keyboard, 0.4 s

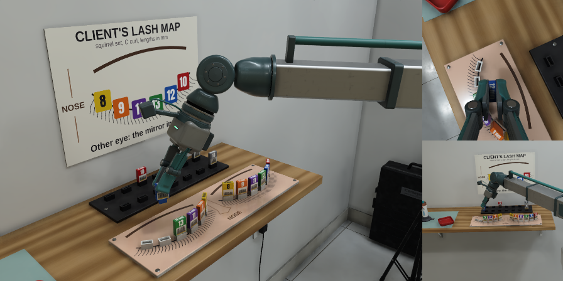R -96 348 650, -45 87 -21, -42 0 91, 8. Camera 461, 0 37 93, 100 1 0

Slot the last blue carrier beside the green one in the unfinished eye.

> d3 f34 s18 x8
